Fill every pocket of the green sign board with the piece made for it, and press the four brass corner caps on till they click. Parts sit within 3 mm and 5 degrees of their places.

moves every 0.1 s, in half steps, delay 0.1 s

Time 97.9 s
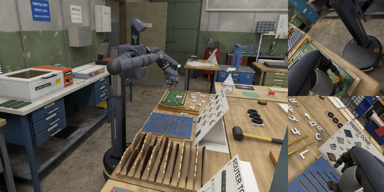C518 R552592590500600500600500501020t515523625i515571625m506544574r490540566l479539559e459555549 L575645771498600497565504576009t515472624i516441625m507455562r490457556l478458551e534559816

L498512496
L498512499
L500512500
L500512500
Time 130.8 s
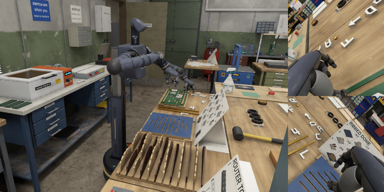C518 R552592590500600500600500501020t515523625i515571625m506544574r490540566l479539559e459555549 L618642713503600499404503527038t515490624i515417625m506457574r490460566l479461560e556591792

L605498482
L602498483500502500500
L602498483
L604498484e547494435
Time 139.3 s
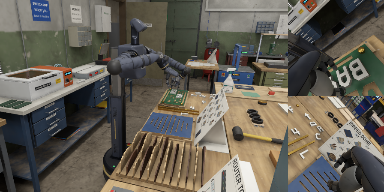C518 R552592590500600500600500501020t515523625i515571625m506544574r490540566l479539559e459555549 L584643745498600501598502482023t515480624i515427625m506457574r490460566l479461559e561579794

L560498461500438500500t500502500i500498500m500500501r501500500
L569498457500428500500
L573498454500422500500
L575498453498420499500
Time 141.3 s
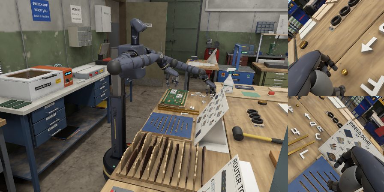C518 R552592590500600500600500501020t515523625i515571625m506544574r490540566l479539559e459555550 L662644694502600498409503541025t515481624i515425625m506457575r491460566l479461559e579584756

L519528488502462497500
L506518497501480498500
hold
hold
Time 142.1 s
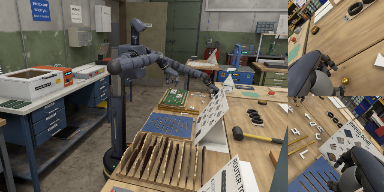C518 R552592590500600500600500501020t515523625i515571625m506544574r490540566l479539559e459555550 L666649692504600499402504518024t515481624i515426625m506457575r491460566l479461559e580586749

L499524502501498498500t500497500i500503500
L499520502t500497500i500503500
L499516502i500503500
L500508500t499497500i499503500
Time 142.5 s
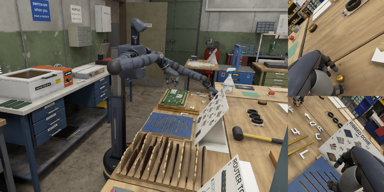C518 R552592590500600500600500501020t515523625i515571625m506544574r490540566l479539559e459555549 L666656692504600500402504518017t516475624i516430625m506457575r491460566l479461559e579589746

L501504498i499503500
Lt500497500i500503500
Lt500496500i500504500
Li500504500
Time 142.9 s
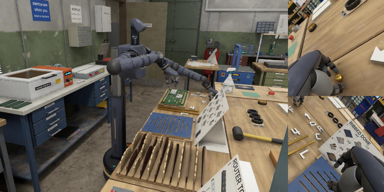C518 R552592590500600500600500501020t515523625i515571625m506544574r490540566l479539559e459555550 L665656692504600500402504518015t514474624i515433625m506457574r491460566l479461559e579589746

Lt501496500i500504500
Lt500495500i500504500
L502502501i500504500
L502492501t500495500i500504500
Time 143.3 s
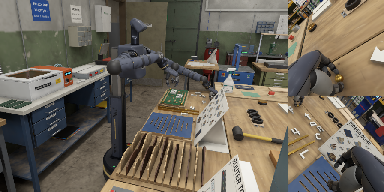C518 R552592590500600500600500501020t515523625i515571625m506544574r490540566l479539559e459555550 L665656692504600500402504518010t514472625i515438625m506457574r491460566l479461559e579589746

L501478503500500500500t501497499i501502499e503484515
L495452509t501493498i501507498m500500498r499500499l500500499e507474532
L484434521t502489497i502511497m500500497r499500497l500500497
L461438551t501489497i501511497m500500497l501500497
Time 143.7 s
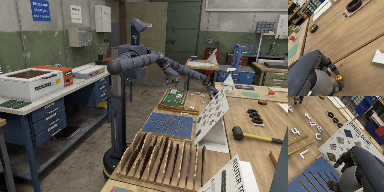C518 R553592590500600500600500501020t515523625i515571625m506544574r490540566l479539559e459555549 L665649693504600500402504518008t515470624i516439625m506456574r490460565l479461559e580585753

L439456582t501488497i502512496m500500497r500500497
L426478600m500500497r500500497l501499498
L421492605m500500497l500500498
L420500606m500500497r500500497l500500498e439476615
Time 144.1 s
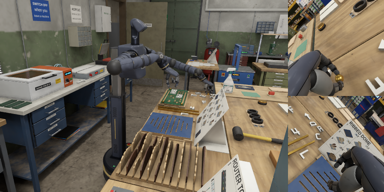C518 R552592590500600500600500501020t515523625i515571625m506544574r490540566l479539559e459555549 L652641711505600500402505518008t515470624i516440625m506456570r490460561l479460555e571583779

L420500604i501510497m500500497r500499497l500500498
L421502602
L421502605m500500497r500499498l500499498
L421500605
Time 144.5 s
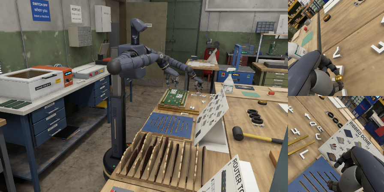C518 R552592590500600500600500501020t515523625i515571625m506544574r490540566l479539559e459555550 L635641733505600500402505518008t515470624i516439625m507456566r490460558l479460553e555575801

L422502603
L432506590t502488497m500499498r500499499l500499499
L444510574
L461516551
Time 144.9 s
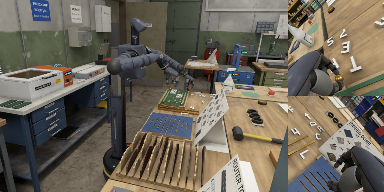C518 R552592590500600500600500501020t515523625i515571625m506544574r490540566l479539559e459555550 L619642754505600500402505518008t515470624i515439625m507455564r490459557l478459551e539564813

L478520531r500499499
L490514513
hold
hold
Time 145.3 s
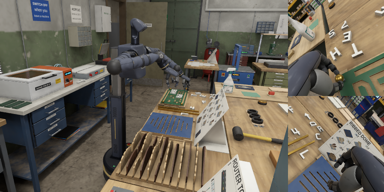C518 R552592590500600500600500501020t515523625i515571625m506544574r490540566l479539559e459555550 L615645759504600499402504518008t515470624i515439625m507455563r490458556l478459551e536562815

hold
L502502501
L502508501
L500512500
L500514500
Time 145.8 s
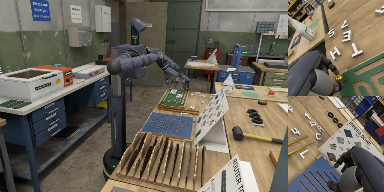C518 R552592590500600500600500501020t515523625i515571625m506544574r490540566l479539559e459555549 L615646759504600499402504518008t515470624i515439625m507455563r490458556l478459551e537563814

L500514500
L500512500
L500510500
L500508500
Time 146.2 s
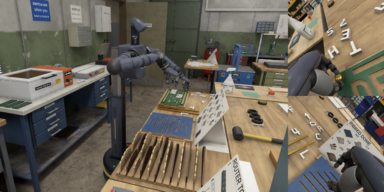C518 R552592590500600500600500501020t515523625i515571625m506544574r490540566l479539559e459555549 L615649759504600499402504518008t515470624i515439625m507455563r490458556l478459551e537564814

L500506500
hold
hold
Lt501491498i502509498
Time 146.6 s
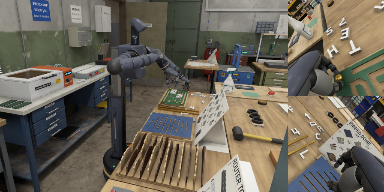C518 R552592590500600500600500501020t515523625i515571625m506544574r490540566l479539559e459555549 L615650759504600500402504518008t515470624i515439625m507455563r490458556l478459551e537565814

L500502500t500497499i500503499
Lt500501500i500499500
L500498500t500502500i499498500
L499490502t500503500i499497500
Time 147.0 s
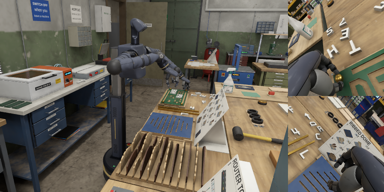C518 R552592590500600500600500501020t515523625i515571625m506544574r490540566l479539559e459555549 L615650759504600500402504518011t515472624i515437626m507455563r490458556l478459551e537565814

L500480500t500504500i499496500
L500474500t500504500i500494500m500502503r500500503l500500503
L500474500m500503505r500501504l500501503
L500484500m500501507r500502507l501502506
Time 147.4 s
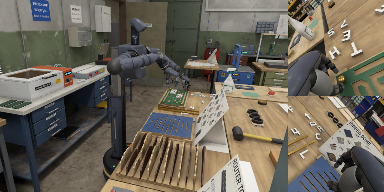C518 R552592590500600500600500501020t515523625i515571625m506544574r490540566l479539559e459555549 L615645760504600499402504518016t515476624i515432626m507457565r490458558l478459553e537563814

Lm500500506
L500500500m500500503r500501505l500500503
Lm500500502r500500502l500500502
L503500499m500500502r500500502
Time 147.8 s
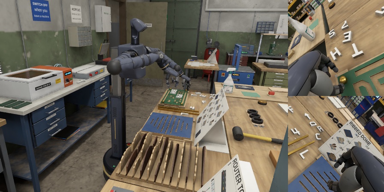C518 R552592590500600500600500501020t515523625i515571625m506544574r490540566l479539559e459555549 L615644759504600500402504518017t515476624i515430626m507458571r490460565l478460558e536562815

L517502498
L531506495m499499502l500500501
L528508495
L517508498
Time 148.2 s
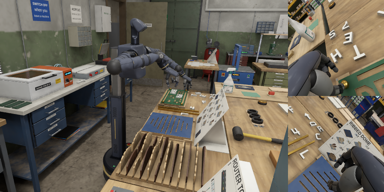C518 R552592590500600500600500501020t515523625i515571625m506544574r490540566l479539559e459555549 L619645759504600500402504518018t515476624i515430626m506457573r490460566l478461559e539565813

L505512499
L500516500
L497522501
L499526502
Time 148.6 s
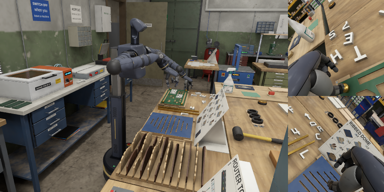C518 R552592590500600500600500501020t515523625i515571625m506544574r490540566l479539559e459555549 L620646759504600499402504518018t514476624i515430626m506457574r490460566l478461560e540566813

L499528502t502500500
L501526503
L501510503
L498496503t503501501
